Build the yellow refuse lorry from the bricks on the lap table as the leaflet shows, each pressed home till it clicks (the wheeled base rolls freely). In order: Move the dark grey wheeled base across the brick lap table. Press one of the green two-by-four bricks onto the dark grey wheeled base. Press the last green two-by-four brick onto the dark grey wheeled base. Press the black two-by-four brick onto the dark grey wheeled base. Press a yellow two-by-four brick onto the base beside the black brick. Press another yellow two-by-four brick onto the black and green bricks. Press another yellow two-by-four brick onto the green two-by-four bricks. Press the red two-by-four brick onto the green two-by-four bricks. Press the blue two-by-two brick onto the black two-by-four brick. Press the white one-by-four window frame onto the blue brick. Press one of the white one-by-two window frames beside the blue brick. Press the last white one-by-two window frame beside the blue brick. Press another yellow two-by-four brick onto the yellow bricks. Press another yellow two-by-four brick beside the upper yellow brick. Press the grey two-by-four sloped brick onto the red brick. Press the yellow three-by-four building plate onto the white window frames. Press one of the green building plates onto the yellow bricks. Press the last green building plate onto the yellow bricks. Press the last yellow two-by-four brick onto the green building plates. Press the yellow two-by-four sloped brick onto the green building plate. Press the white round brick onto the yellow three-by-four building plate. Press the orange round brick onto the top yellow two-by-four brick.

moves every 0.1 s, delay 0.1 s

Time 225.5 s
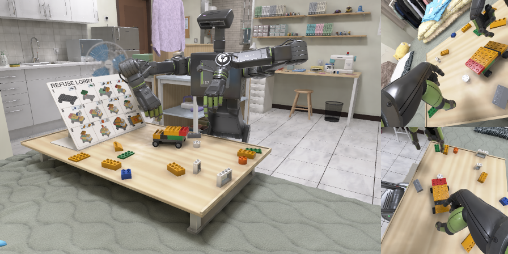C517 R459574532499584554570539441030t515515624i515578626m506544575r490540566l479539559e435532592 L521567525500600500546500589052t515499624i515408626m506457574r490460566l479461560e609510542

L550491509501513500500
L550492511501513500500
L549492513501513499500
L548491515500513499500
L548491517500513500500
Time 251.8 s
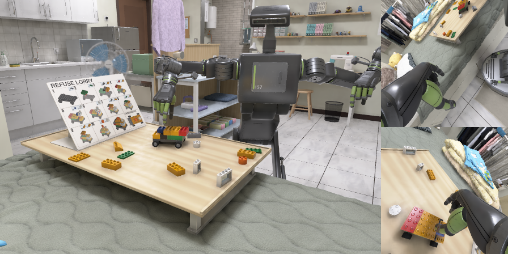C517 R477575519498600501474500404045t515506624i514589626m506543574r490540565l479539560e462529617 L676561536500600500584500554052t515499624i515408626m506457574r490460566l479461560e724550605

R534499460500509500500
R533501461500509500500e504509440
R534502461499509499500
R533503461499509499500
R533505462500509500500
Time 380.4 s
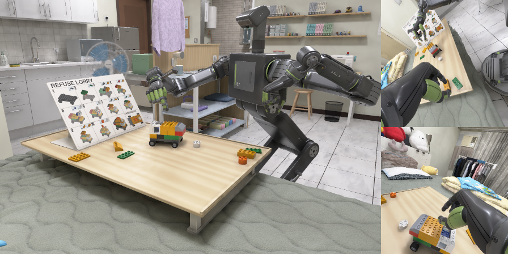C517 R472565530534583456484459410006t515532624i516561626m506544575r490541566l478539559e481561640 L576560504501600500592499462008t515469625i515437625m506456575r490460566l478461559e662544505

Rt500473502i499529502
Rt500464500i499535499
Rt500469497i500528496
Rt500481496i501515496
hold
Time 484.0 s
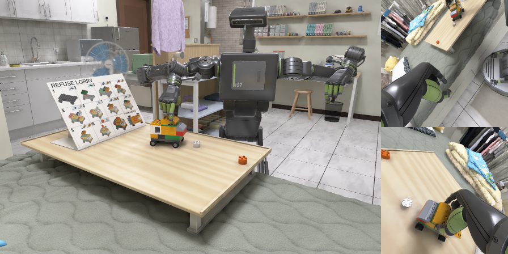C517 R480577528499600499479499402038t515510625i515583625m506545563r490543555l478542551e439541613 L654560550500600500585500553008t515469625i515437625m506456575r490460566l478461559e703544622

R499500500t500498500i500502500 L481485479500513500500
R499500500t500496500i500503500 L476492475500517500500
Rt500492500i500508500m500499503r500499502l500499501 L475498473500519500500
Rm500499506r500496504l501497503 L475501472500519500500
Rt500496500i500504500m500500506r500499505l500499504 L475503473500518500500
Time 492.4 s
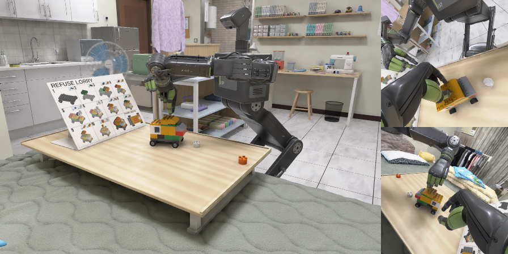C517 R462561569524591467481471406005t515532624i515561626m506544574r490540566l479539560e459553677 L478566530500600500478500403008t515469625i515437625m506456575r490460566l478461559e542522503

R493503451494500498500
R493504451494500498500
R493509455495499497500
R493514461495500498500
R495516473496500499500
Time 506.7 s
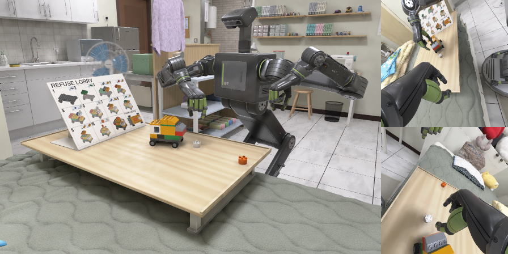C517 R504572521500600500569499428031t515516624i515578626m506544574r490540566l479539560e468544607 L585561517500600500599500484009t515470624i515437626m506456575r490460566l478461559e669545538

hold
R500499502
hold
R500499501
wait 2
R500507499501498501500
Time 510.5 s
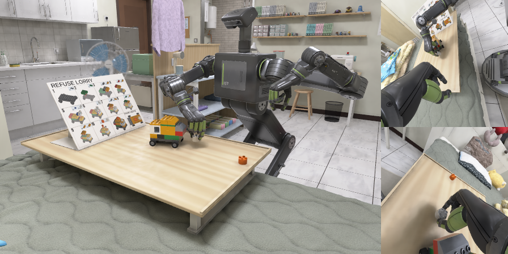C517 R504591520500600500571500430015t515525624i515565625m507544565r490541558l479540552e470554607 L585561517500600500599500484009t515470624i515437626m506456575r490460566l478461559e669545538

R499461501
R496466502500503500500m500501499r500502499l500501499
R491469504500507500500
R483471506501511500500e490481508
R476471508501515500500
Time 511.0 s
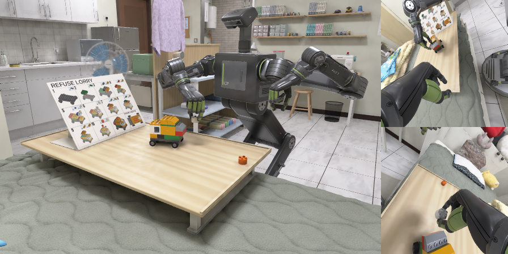C517 R502572521500600500567500426016t515525624i515565625m507545562r490543556l478541551e468544607 L585561516500600500599500484009t515470624i515437626m506456575r490460566l478461559e669545538

R473474509500518500500
R472480509500518500500
R472489508501518500500
R473496508501518500500
R474499508500518500500
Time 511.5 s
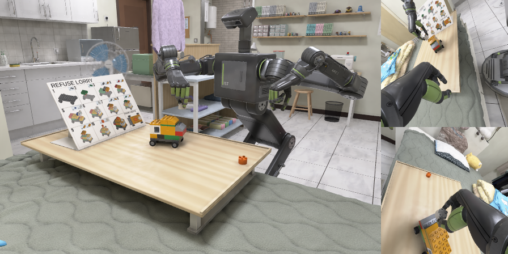C517 R488560525500600502540501409016t515525624i515565625m507545562r490543556l478542550e461536614 L585561517500600500599500484009t515470624i515437626m506456575r490460566l478461559e669545538

R473499509500518500500
R473499509501518500500
R473499509501518500500
R473500508500518500500
R473501508500517500500e494497513
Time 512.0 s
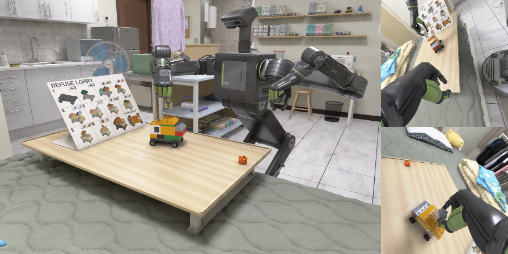C517 R473560529501600503507502400016t515525624i515565625m507545562r490543556l478542550e457535622 L585561517500600500599500484009t515470624i515437626m506456575r490460566l478461559e669545538

R474505508500516500500e495499511
R477510508500515500500e496503509
R484515506501511500500e497504508
R490516504500507500500
R495509502500503500500
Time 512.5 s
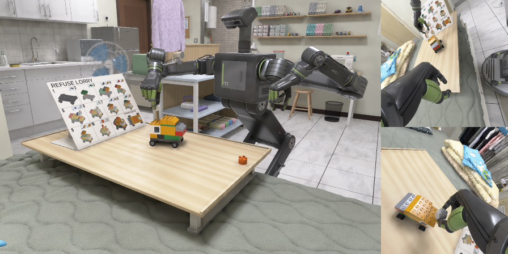C517 R461564533502600502480503402016t515525624i515565625m507545562r490543556l478542550e454536628 L585561517500600500599500484009t515470624i515437626m506456575r490460566l478461559e669545538

R499502501
hold
hold
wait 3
R501507499
R502515497499499501500
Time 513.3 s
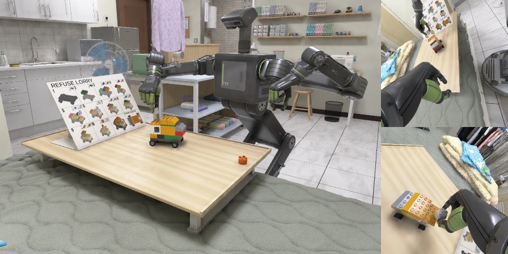C517 R460567533502600503476503403016t515525624i515565625m507545562r490543556l478542550e454537629 L585561517500600500599500484009t515470624i515437626m506456575r490460566l478461559e669545538

R502517498
R501513500
R499508501
hold
R500499501
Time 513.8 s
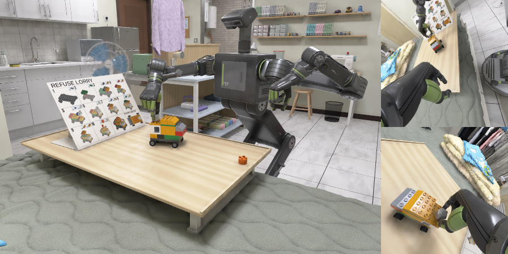C517 R460575532501600502477502403016t515525624i515565625m507545562r490543556l478542550e454541629 L585561517500600500599500484009t515470624i515437626m506456575r490460566l478461559e669545538

hold
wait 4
R500499501501499499500
R500500501
R500500501500500500500
R500501501
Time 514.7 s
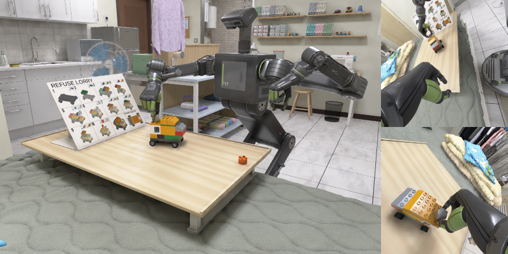C517 R460575532502600503478503403016t515525624i515565625m507545562r490543556l478542550e454541628 L585561517500600500599500484009t515470624i515437626m506456575r490460566l478461559e669545538

R499502502
R499503502t501522493
R500503502
R500505502
R500507502
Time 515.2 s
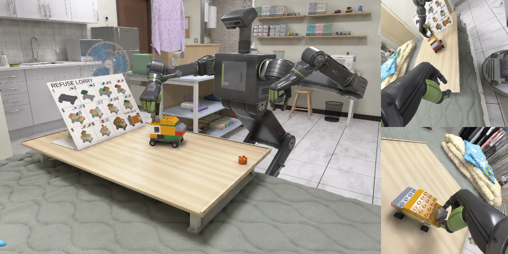C517 R460576532502600502477503403015t515525624i515566625m507545562r490543556l478542550e454542629 L585561517500600500599500484009t515470624i515437626m506456575r490460566l478461559e669545538

R500507502
hold
hold
hold
hold
Rt502530489i505471488m500500501
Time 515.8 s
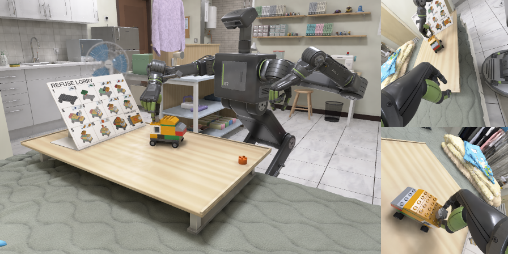C517 R461576532502600502477502403015t515525624i515566625m507545562r490543556l478542550e454542629 L585561517500600500599500484009t515470624i515437626m506456575r490460566l478461559e669545538

Rt503533488i506469487
Ri505468486
hold
hold
hold
R500507502
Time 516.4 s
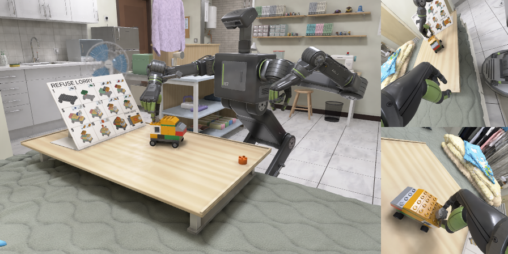C517 R460576532502600502477502403015t514526624i515566625m507545563r490543556l478542550e454542629 L585561517500600500599500484009t515470624i515437626m506456575r490460566l478461559e669545538

R500508502
R500508503
R499508503
hold
hold
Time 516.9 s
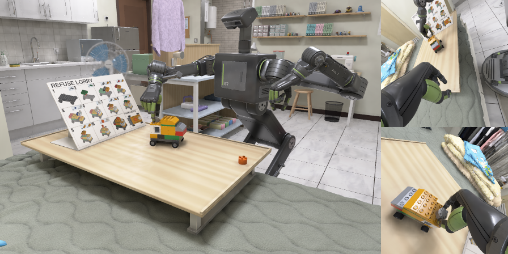C517 R461577532502600502477502403015t514526624i515566625m507545563r490543556l478542550e454543629 L585561517500600500599500484009t515470624i515437626m506456575r490460566l478461559e669545538

hold
hold
hold
R500509503
hold
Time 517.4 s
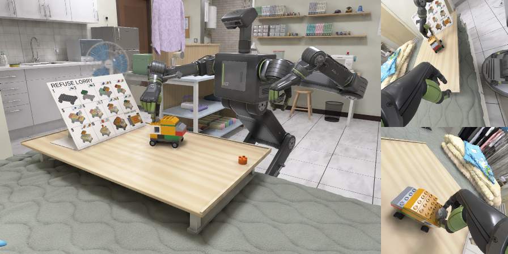C517 R461577532502600501477502403015t514526624i515566625m507545563r490543556l478542550e454543629 L585561517500600500599500484009t515470624i515437626m506456575r490460566l478461559e669545538

R499510503
R499510503
hold
hold
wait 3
R499506503t502517496i503483495 L492495493500498500500
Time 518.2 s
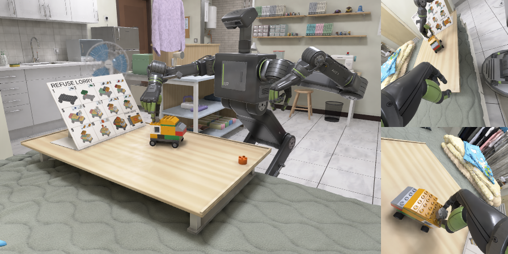C517 R461577532502600501477501403015t514526624i515566625m507545563r490543556l478542550e454543629 L585561517500600500599500484009t515470624i515437626m506456575r490460566l478461559e669545538

R499503502501500500500t500501500i500499500 L484492485500495500500t500505500i500494500
R499501502500500500500t500497500i500502500 L475499476500491500500t500515500i500485500
R499499502t500496500i500504500 L469510470499489499500
Rt500492500i500508500m500499503r500499502l500499501 L467517468499489499500
R500498501t500494500i500508499m500499506r500496504l501498505 L467521468499489500500
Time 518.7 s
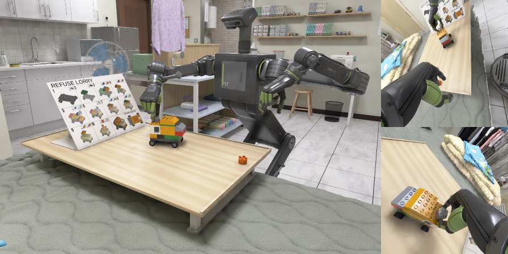C517 R460577533501600501477502403020t514522624i515570625m507545563r490543556l478542550e454543630 L573562505501600501600499498028t515483624i515423626m506456575r490460566l478461559e664539528

Ri500505500m500500506r500499505l500499504 L468522469499488501500
R500496501i500501500m500500506r500499503l501498504 L469522469499488501500
R500485502t501500500m500499505r500501504l501499504 L469523469499489500500
R501473505l501500504 L470525470498489500500
R502469520499498500500r500501503 L473527474498490501500
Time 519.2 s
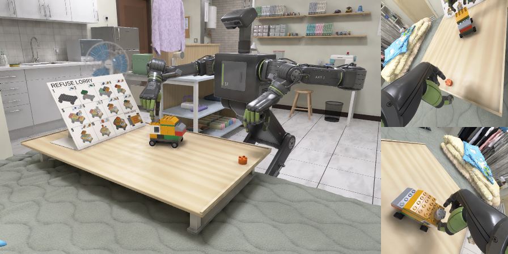C517 R460572533502600501477502403027t515518624i515576625m507543573r490541562l479539557e454541629 L555575487501600501598499519031t515485624i515422626m506456575r490460566l478461559e652532515

R502472538499497500500m500500501r500500502l500500502 L478528478499491501500
R502481550500497500500e488493541 L485523486499494500500e484497490
R503489555500497500500r500499501e490496547 L492517493498497500500e490497494
R503493555500497500500r500499501 L497509498
R503496555501496499500 L500503500
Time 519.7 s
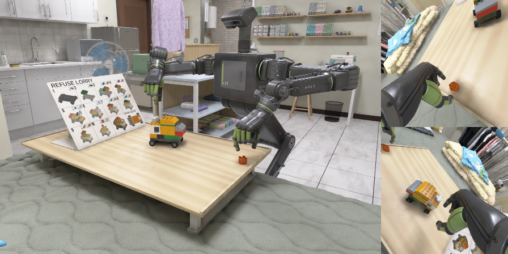C517 R461562552501600500482500402027t515518624i515576625m507543574r490541565l479539560e449537647 L546587478501600500595499530031t515485624i515422626m506456575r490460566l478461559e641531507

R503497556501496499500
R503497556501496500500
R503497556501496500500
R503497556500497500500
R503496556500497500500
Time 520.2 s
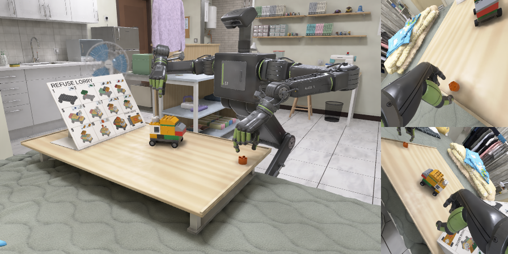C517 R464560585501600500489500401027t515518624i515576625m507543574r490540566l479539560e451537676 L546588478500600500595500531031t515485624i515422626m506456575r490460566l478461559e641531507

R504496556501496499500
R504497556501496499500
R503497555500496500500
R503496555500496500500
R504496555501496499500
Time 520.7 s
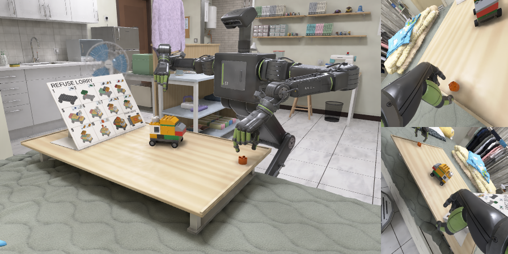C517 R466558615500600500495500400027t515518624i515576625m507543574r490540566l479539560e466532708 L546588478500600500595500531031t515485624i515422626m506456575r490460566l478461559e641531507

R504497555501497499500e556485544
R503499554500497500500e558490536
R502503551500496500500
R502508546
R501513533501498499500
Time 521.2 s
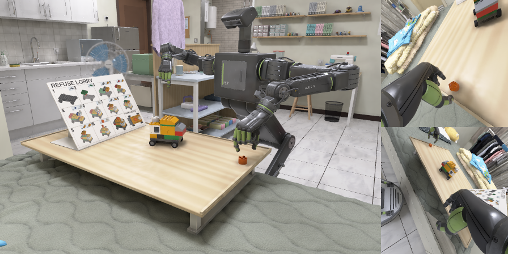C517 R468558644500600499501499400027t515518624i515576625m507543574r490540566l479539560e497524731 L546588478500600500595500531031t515485624i515422626m506456575r490460566l478461559e641531507

R501514519
R500509508
hold
hold
hold
hold
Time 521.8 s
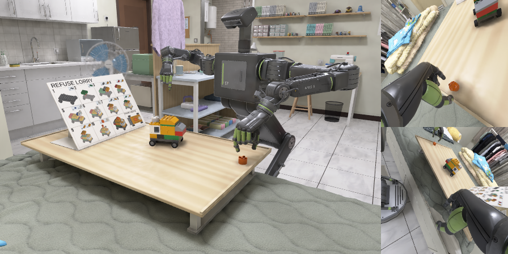C517 R468563651500600500502500400027t515518624i515576625m507543574r490540566l479539560e509524734 L546588478500600500595500531031t515485624i515422626m506456575r490460566l478461559e641531507

hold
R499500499
R498501498 L499500498
hold
L499500499
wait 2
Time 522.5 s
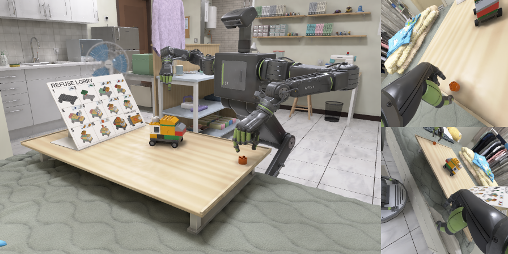C517 R468563651501600500502500400027t515518624i515576625m507543574r490540566l479539560e508524734 L546588478500600500595500531031t515485624i515422626m506456575r490460566l478461559e641531507

L496512501
L493524502501500500500
L494525501
L497519500
L499511500
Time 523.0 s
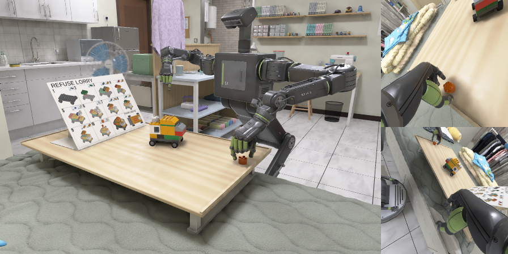C517 R468563651501600500502500400027t515518624i515576625m507543574r490540566l479539560e508524734 L544597479500600501595500531031t515485624i515422626m506456575r490460566l478461559e638532505

hold
hold
Lt500494500i500505500
hold
Lt500494500i500505500
Lt500496500i500506500
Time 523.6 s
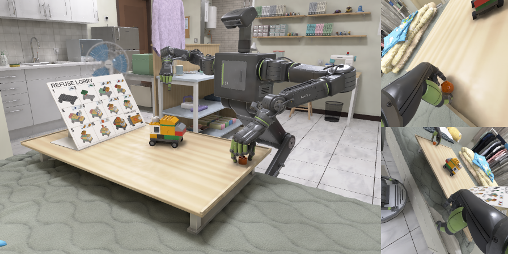C517 R468563651501600500502500400027t515518624i515576625m507543574r490540566l479539560e508524734 L544599479500600500595500531025t515481624i515426626m506456575r490460566l478461559e637532505

Lt500496500i500506500
Lt500496500i500506500
Lt500496500i500506500
Lt500497499i500504499
Lt501489497i502512496m500500498r500500498l501500499
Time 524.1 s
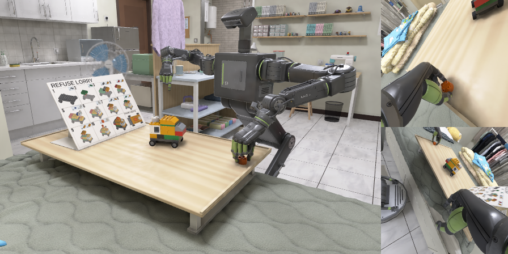C517 R468563651501600500502500400027t515518624i515576625m507543574r490540566l479539560e508524734 L544599479500600500595500531017t515476625i515432626m506456575r490460566l478461559e637532505

Lt502481495i503519494m500500497r500500497l501500497
Lt502478494i503520493m500500497r500500497
Lm500500497r500500497l501500497
Lm500500497r500500497
Lm500500497r500500497l500500498
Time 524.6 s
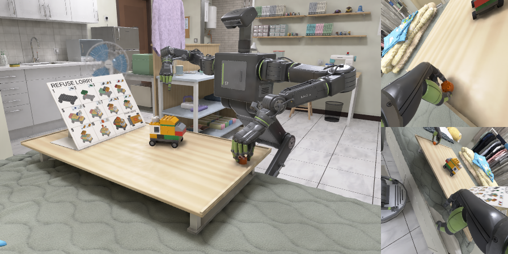C517 R468563651501600500502500400027t515518624i515576625m507543574r490540566l479539560e508524734 L544599479500600500595500531015t515475624i516434625m507456570r490460562l479460556e637532505

Lm500500497r500500497l500500498
L499498500
L495489503500501500500m500500497r500499497l500499498
L488479507500503500500
L477472514500505500500m500500497
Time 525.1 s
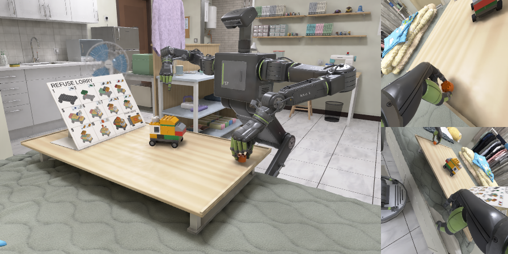C517 R468563651501600500502500400027t515518624i515576625m507543574r490540566l479539560e508524734 L542596480500600500595500530015t515475624i516434625m507456566r490460558l479460553e637532505

L468471521500506500500r499499499l500499499e479490491
L463473524500507499500e472488488
L462476525500508499500m500499499r500499499l500499499e467489488
L461478526501508500500e465489489
Re500501500 L460478526501508500500e465487491
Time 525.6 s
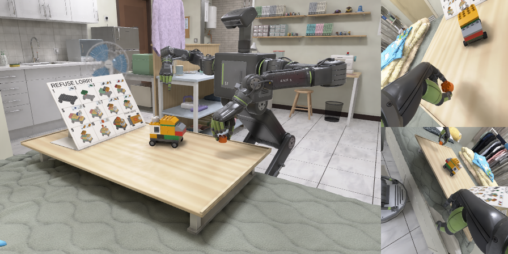C517 R468563651501600500502500400027t515518624i515576625m507543574r490540566l479539560e508524734 L525581492501600500599499517015t515475624i516434625m507456563r490458556l478458551e625527500

L461479526500508500500r500498499
L461479526500508500500
L460478526500508500500
L461479526500508500500
L461478526500508500500e458486503
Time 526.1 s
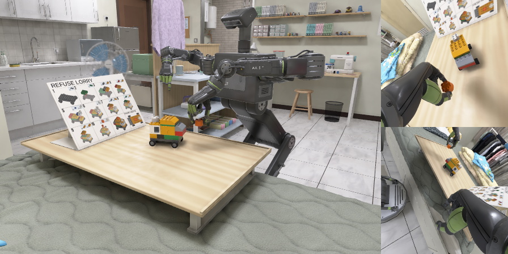C517 R468563651501600500502500400027t515518624i515576625m507543574r490540566l479539560e508524734 L503570507502600500600498501015t515475624i516434625m507455563r490457555l478458551e604520497

L461479526500508500500e457485506
L460486527500508500500e456490508
L460493528500508500500
L462502527500508500500
R501499499 L467509523500507500500
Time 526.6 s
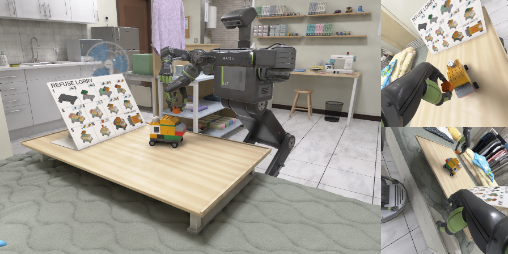C517 R468563651501600500502500400027t515518624i515576625m507543574r490540566l479539560e508524734 L481562523503600500599497486015t515475624i516434625m507455563r490457555l478458551e579515500

L477514516500505500500
L488514508
L496508503500501501500
L500502501
hold
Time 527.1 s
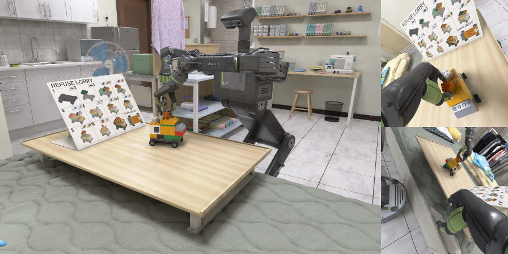C517 R468563651501600500502500400027t515518624i515576625m507543574r490540566l479539560e508524734 L472568529503600500598497479015t515475624i516434625m507455563r490457555l478458551e567518504

hold
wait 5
L502499499
hold
hold
hold
